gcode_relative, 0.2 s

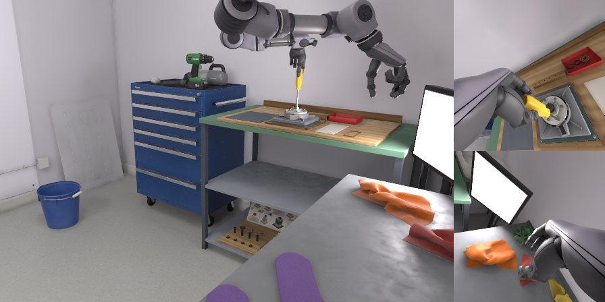R 380 -400 1120, 0 0 -100, 98 -18 0, 41, tips 15 19 124, 23 75 126, 5 75 125, -11 40 66, -27 38 59. L 412 381 1108, -5 1 -100, -46 -89 1, 20, tips 15 -28 124, 22 -64 125, 5 -62 125, -12 -43 56, -28 -40 50. Base. Camera -207 -1330 1243, 15 95 -29, 99 -15 1

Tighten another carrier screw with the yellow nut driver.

T1 G91 G1 X0.0 Y0.0 Z0.0 A0.0 B0.0 C0.0 S41.7
T2 G91 G1 X0.1 Y0.2 Z0.2 A-0.3 B0.2 C25.9 S4.9
